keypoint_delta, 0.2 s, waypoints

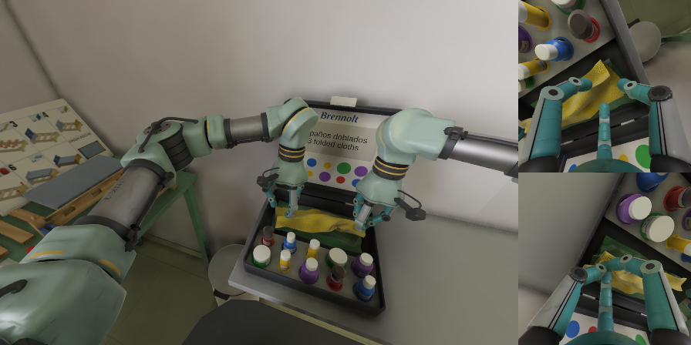R 262 396 320, -4 99 -10, -94 -1 33, 6, tips 0 3 145, 12 8 140, -12 10 149. L 71 399 388, -3 99 -10, -94 0 33, 43, tips 0 30 147, 26 -15 147, -25 -15 147. Base. Head 20 36. Camera 477, 0 59 81, 100 0 0

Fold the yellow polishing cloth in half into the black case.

R500500501509500494490500501t500514491i500500500m527481481 L501504499495501499504501496t500500500i501500499m500500499 B500501500
